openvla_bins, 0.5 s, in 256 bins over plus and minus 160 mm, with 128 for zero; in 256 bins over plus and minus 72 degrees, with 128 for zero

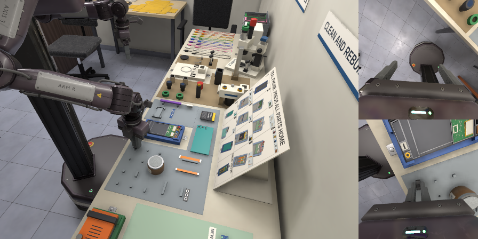R -167 95 824, -3 74 68, 88 34 -34, 12. L -275 -354 1100, -2 74 68, 31 65 -70, 110. Base. Camera 652, 2 -74 -68

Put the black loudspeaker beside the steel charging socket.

134 104 131 128 125 124 23 128 128 128 128 128 128 255 128 128 128
